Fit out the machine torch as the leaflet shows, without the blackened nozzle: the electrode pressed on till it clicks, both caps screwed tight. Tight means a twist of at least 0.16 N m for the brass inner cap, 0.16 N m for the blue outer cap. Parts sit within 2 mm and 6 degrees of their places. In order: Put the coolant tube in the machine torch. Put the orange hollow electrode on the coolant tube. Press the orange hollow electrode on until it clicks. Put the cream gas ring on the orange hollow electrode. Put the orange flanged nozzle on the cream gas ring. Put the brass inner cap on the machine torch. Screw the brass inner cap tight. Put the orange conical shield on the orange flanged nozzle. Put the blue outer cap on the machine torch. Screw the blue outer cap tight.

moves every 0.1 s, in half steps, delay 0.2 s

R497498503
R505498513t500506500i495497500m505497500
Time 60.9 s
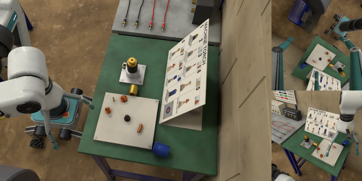C561 R438688329500600500513500599175t500404700i583548700m417548700e354626300

R514498529t500512500i490494500m510494500
R523498546t500512500i490494500m510494500
R526498554t500511500i491495500m509495500
R520496546t500511500i490495500m510495500
R510496528t500511500i491495500m509495500
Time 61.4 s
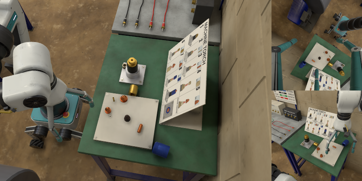C561 R441689334500600500513500599150t500419700i571541700m429541700e358622303

Rt500511500i491495500m509495500
R499498504t500511500i491494500m509494500
Rt500511500i491494500m509494500
Rt500511500i490494500m510494500
Rt500511500i490495500m510495500
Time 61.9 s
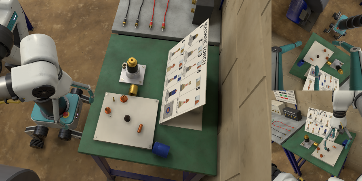C561 R443688337500600500513500599117t500436700i557533700m443533700e360620305

Rt500511500i490495500m510495500
R497496503t500512500i490494500m510494500
R496494504t500512500i490494500m510494500
Rt500512500i490494500m510494500
Rt500512500i489494500m511494500
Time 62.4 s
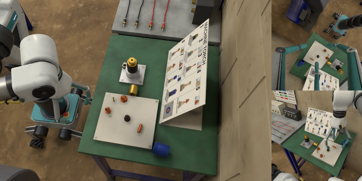C561 R443688337500600501513499599076t500458700i539523700m461523700e360620304

Rt500513500i489494500m511494500
Rt500513500i489494500m511494500
Rt500513500i489494500m511493500
Rt500506500i489493500m511493500
Rt500505500i495497500m505497500
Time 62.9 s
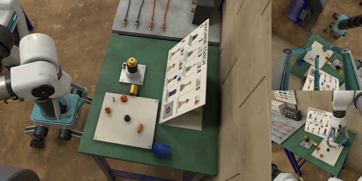C561 R443688338500600501513499599035t500479700i522513700m478513700e360620305

Rt500502499i498499499m502499499
Rt500511497i489494496m511494496
R497498500t500505498i493496498m507496498
R495500493501502499500t500510497i486491495m515492495
R492502485503504497500t500494502i505503502m495503502
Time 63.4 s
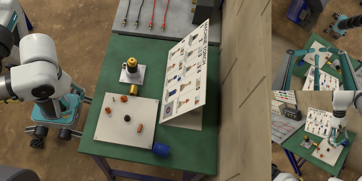C561 R443688338500600501513499599011t500489698i510506697m490506697e360620305

R488506475506506497500
R483510468506508497500
R482516461508510497500e465546467
R478522456510512495500e459554465
R478530453513512495500e455566461
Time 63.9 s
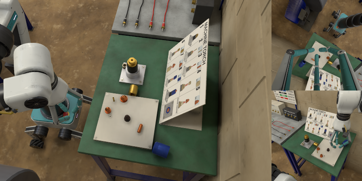C561 R441690332502600504517495598019t500484699i513508699m487508699e355626300

R476540453515512495500e457580458
R477550457517510497500
R482558464520508496500
R486568476521506498500
R494576489521502498500e487620458
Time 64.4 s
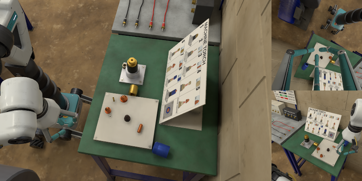C561 R436699323506599516525483595019t500484699i513508699m487508699e346642292

R502584504523498499500e504624463
R512586522521494501500e520628467
R521588542521490501500e539628473
R532584560518484501500e556626478
R540580578517478499500e570618486
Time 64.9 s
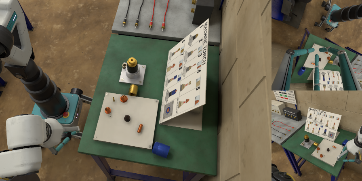C561 R437716324507594532523467592019t500484699i513508699m487508699e347668284

R545574593514472499500e586602495
R548564607510468498500e595586503
R550554617504466498500e614570513
R550546623500462497500e621554519
R549538621496460496500e623538526
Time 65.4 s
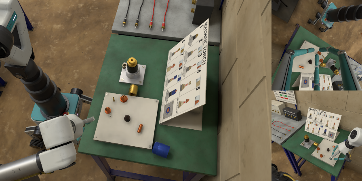C561 R446732344500591542505458591019t500484699i513508699m487508699e367691283

R546532616491458495500e623520532
R542526610487458491500e619504536
R541524600483460489500e616488542
R539520590478462488500e606480544
R536516579477462487500e598470544
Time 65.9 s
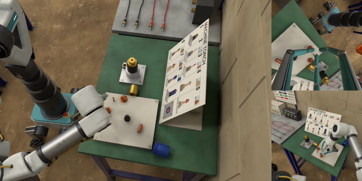C561 R456740367491594534476465591019t500484699i513508699m487508699e394695290

R535512568475464485500e588462546
R532510557475468485500e577458544
R530508544475472485500e565456541
R527506536477474487500e555458537
R522502529478478488500e547460535
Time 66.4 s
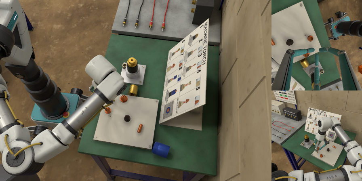C561 R464743379494599515451484586019t500484699i513508699m487508699e414687300

R518500522481482491500e535466527
R513500515486486492500e526472524
R509500511488490495500e518478516
R506498508493494496500e510488510
hold
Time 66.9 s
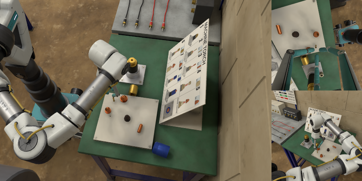C561 R468744382499600502440498580019t500484699i513508699m487508699e422680306

hold
hold
R499500501
R496516502
R496534502
R494548500500498500500
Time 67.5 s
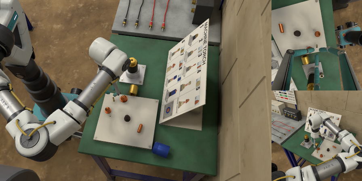C561 R469744383500600500439500579019t500484699i513508699m487508699e423680307

R497554500
R497558500
R496558502t500503500i499499500m501499500
R497552503t500505500i497498500m503498500
R497542503t500505500
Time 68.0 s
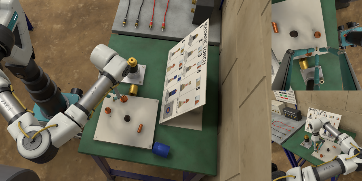C561 R468755382500600500438500579019t500484699i513508699m487508699e422685307

R500526503t500505500i497498500m503498500
Rt500505500i497498500m503498500
R499502501t500505500i497498500m503498500
Rt500505500i497498500m503498500
Rt500500499i496498500m500501500
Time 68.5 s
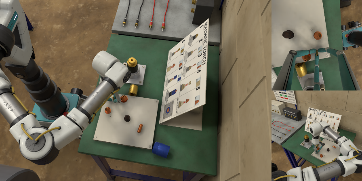C561 R469762382500600500438500579006t500493700i509505699m491505699e422688307

Rt500504498i496498498m505498498
Rt500505498i495497498m507496498
Rt500504499i497498498m506497498
R497484503i496498498m505497498
R499458504
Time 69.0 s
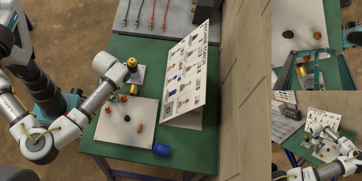C561 R468762382500600500438500579003t500494699i508504699m492505699e422688307

R506426517
R520400540e532454530
R535390568
R550394596
R560404615
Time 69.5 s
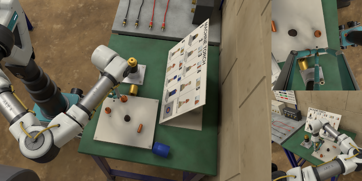C561 R470751385500600500438500579003t500494699i508504699m492505699e427681311

R566416626
R564426628
R561436622
R552456603
R537486575
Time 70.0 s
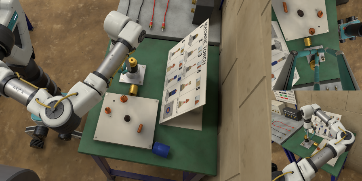C561 R484732409499600500438500579003t500494699i508504699m492505699e444672335

R522504544t500504499i495498499m506497498
R509508519
Ri494498498
Rm506496498
hold
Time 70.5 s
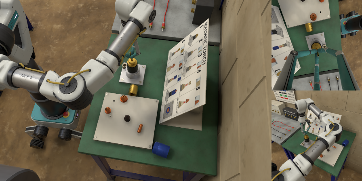C561 R490730421500600500438500579003t500495699i508505699m492505699e448671344

hold
R499500501501500501500
R500500500504500504500
R504500498506500505500
R506500497507500507500
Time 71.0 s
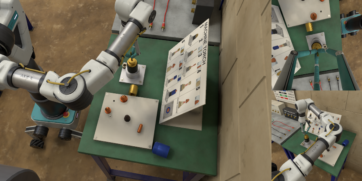C561 R490730421500600501438499579003t500495699i507505699m492504699e448672344

R504502498506500508500
R500506500
R499508501
R497510503
R499510501
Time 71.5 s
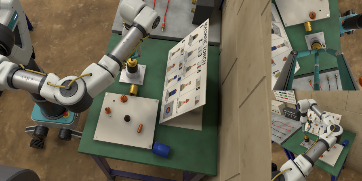C561 R491731421495600505438493578003t500495699i507505699m492504699e448674343

R499510501
R499510501t500503499i495497498m507497497
R497510503
R497512503
R497512503
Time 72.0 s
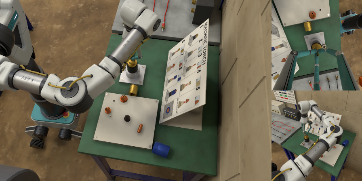C561 R491733421495600505438493578003t500495699i507505699m492504699e448675343

R497512503
R497510503
R499508501
R499498501
hold
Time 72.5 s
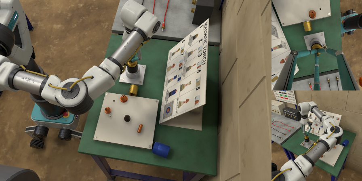C561 R491736421495600505438493578003t500495699i508504699m492504699e448676343

hold
hold
R497498503
hold
Ri496498498m505498498
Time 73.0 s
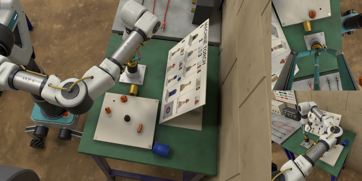C561 R491736421495600505438493578003t500495699i508504699m492504699e448676343

Rt500501500i498499500m502499500
Rt500499500i501500500m499500500
Rt500499500i501501500m499500500
Rt500498500i502501500m499501500
Rt500497500i502501500m498501500
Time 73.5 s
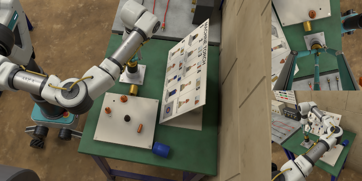C561 R491736421495600505438493578006t500494699i509505699m491505699e448676343

Rt500494500i504502500m496502500
Rt500494500i502501500m497502500
Ri501501500m499501500
hold
R499494501t500497500i502501500m499501500
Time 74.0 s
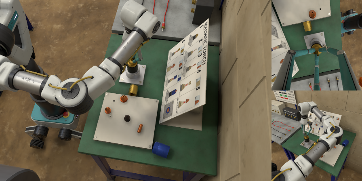C561 R491736421495600505438493578016t500486700i512507699m487507699e448676343

R499476501t500492500i507504500m494504500
R499452501t500491500i508504500m493504500
R500428492500486497500
R500420476500470497500t500498500
R504440446501448496500
R505474421501430496500
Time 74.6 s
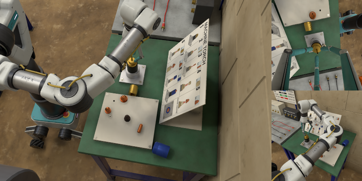C561 R491728420495600505435493576033t500476700i520511699m481511699e447671343

R508506406501418496500
R508526403501410496500
R508534409501406496500
R507538416503404494500
R505538421501404496500
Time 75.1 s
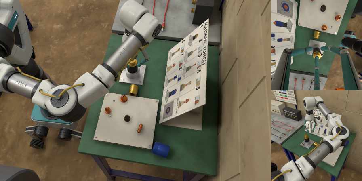C561 R493725403496600504406495532034t500476700i520511699m480511699e441673330

R506536423500404494500
R506534426500404494500
R506534426501404496500
R507536425501404496500
R506536423500404497500
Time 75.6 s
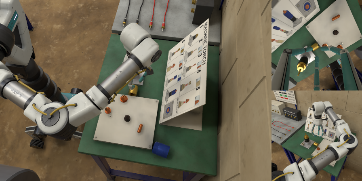C561 R495734386498600503407499464034t500476700i520511699m480511699e435678320

R506538423498404496500
R507536422498404496500
R507540416498404496500
R508542412500404497500
R508546409500408497500
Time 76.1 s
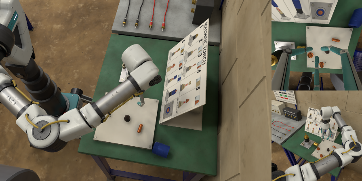C561 R496742369499600502451501413034t500476700i520511699m480511699e428682312

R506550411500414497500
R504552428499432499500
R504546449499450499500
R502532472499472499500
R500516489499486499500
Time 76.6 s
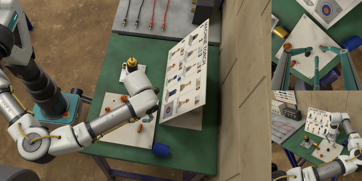C561 R498752351499600501509501400034t500476700i520511699m480511699e421686305

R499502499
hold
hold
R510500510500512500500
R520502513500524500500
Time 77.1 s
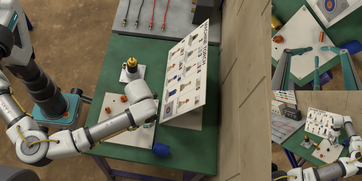C561 R498756348500600501519501402034t500476700i520511699m480511699e420687305

R528504517500536500500
R529504519499540499500
R526504516499542499500
R525504517499542499500e523496522
R525504515500544500500e519500520
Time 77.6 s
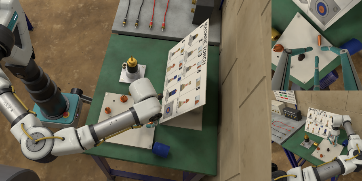C561 R503757350500600501499501400034t500476700i520511699m480511699e425687309

R526504516500542500500e521500522
R526508516499542499500
R526516516499540499500
R518524513499528499500
R507532507500516500500
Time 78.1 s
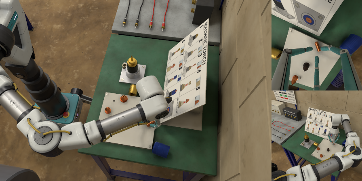C561 R509759353500600500468500405034t500476700i520511699m480511699e430687314

R502524504
R499514501
hold
Rt500503500i498499500m502499500
Rt500505500i496498500m504498500
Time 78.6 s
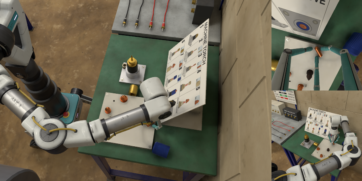C561 R511763354499600500459500409034t500477699i520511699m480511699e431689315

Rt500505500
Rt500505500i496498500m504498500
Rt500505500i496498500m504498500
Rt500505500i496498500m504498500
Rt500505500i500501500m504498500
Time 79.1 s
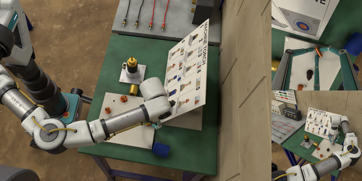C561 R511763354500600500459500409023t500483699i516509699m485509699e431689315

Rt500500499m504497500
Rt500499500m504497500
Rm505497500
hold
Rm505498500
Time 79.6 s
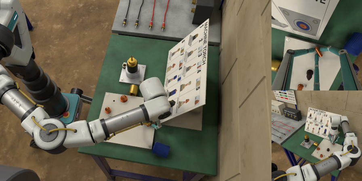C561 R511763354500600500459500409019t500485700i517510699m489506700e430689315

Rm505498500
Rm506497500
Ri499500500
Ri499500500m506497499
Rt500505498i494497498m507497497
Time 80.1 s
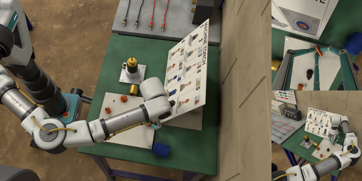C561 R511763354499600500459500409017t500485700i518510700m492504700e431689315

Rt500509497i488494496m511494495
Ri488493496m511495495
hold
Rt500504499
hold
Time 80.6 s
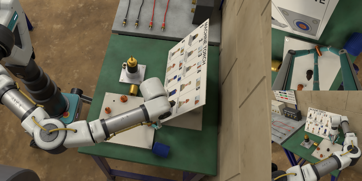C561 R511764354500600500459500409010t500491698i517509699m495500699e431689315

hold
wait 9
R495474512505500494500
R488450525511498488500
R474424552523494475500i488495497
R459414579535492462500
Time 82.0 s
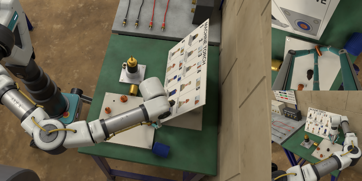C561 R511761356502600503459503409010t500491698i517509699m495500699e429689313

R447414601548488449500
R442418613556486437500
R441422617561486428500
R440424621564486425500
R441426623565486421500
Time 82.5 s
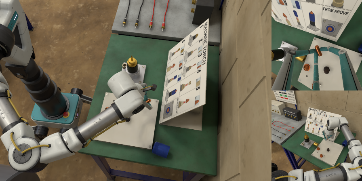C561 R504744377537587534476544414010t500491698i517509699m495500699e409692297

R444430622562488421500
R448434618558490426500i489494496
R451440615553492431500
R452452614544494440500
R453470609536494452500e486610530
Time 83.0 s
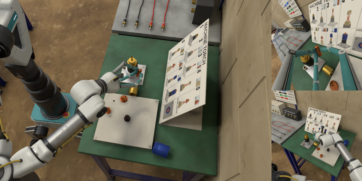C561 R496728401566541563512576437010t500491698i517509699m495500699e391700290

R459486601531496461500e486634547
R470512571522498471500e475620545
R483532542513500480500
R492530517508502488500
R496518507
